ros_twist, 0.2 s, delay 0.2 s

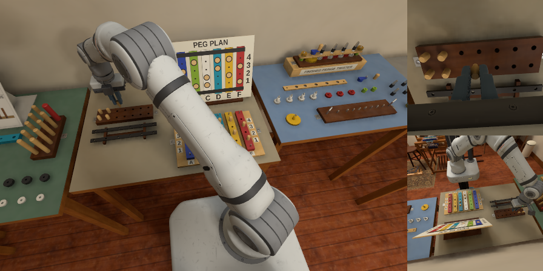R 612 394 76, 1 1 -100, 0 -100 -1, 13. Base. Camera -7 138 675, 55 -9 -83, -16 -99 0

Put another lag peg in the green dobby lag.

twist: {linear: {x: -0.091, y: -0.220, z: 0.000}, angular: {x: 0.00, y: 0.00, z: 0.00}}
gripper: {position: 0.000}
cmd_vel: {linear: {x: 0.000, y: 0.000}, angular: {z: 0.00}}
